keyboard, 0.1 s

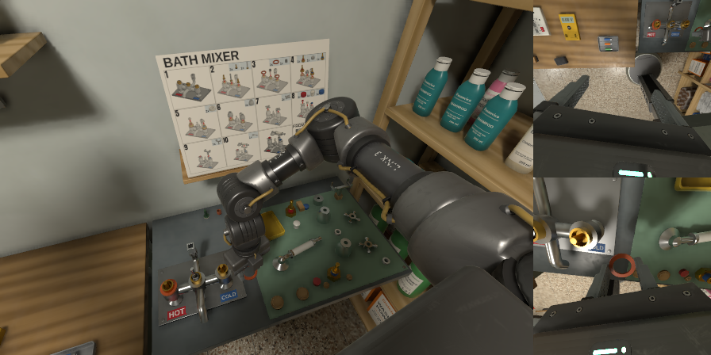R -48 657 322, 0 100 0, 77 0 63, 43. L -401 235 104, 0 100 0, 100 0 7, 110. Base. Head -27 43. Camera 767, 0 69 73, 100 0 0

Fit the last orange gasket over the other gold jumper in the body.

R> a20 r7 w3 x10
